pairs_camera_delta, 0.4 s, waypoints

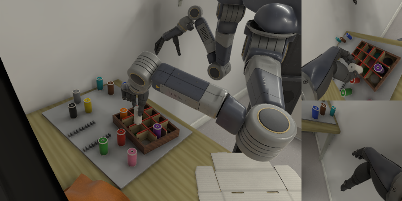R 91 -250 1268, -5 82 57, -100 -6 1, 96, tips 15 -12 123, 21 106 124, 4 106 125, -13 107 122, -28 104 102. L -40 27 805, -5 82 57, 26 56 -79, 22, tips 15 -27 124, 23 -63 125, 6 -65 125, -10 -43 56, -22 -42 51. Base. Camera 627, 5 -82 -57

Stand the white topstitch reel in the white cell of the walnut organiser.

R: position x=+0 y=+0 z=+0 rotation rx=+0.0 ry=+0.0 rz=+0.1 | L: position x=+28 y=+40 z=-15 rotation rx=-0.2 ry=+0.3 rz=-0.3 grip=-15 thumb thumb_x=+2 thumb_y=-21 thumb_z=-7 index index_x=-2 index_y=+10 index_z=-3 middle middle_x=+0 middle_y=+11 middle_z=-4 ring ring_x=+0 ring_y=+0 ring_z=+0 little little_x=+0 little_y=+0 little_z=+0 | base forward=+0 left=+0 turn_left=+0.0
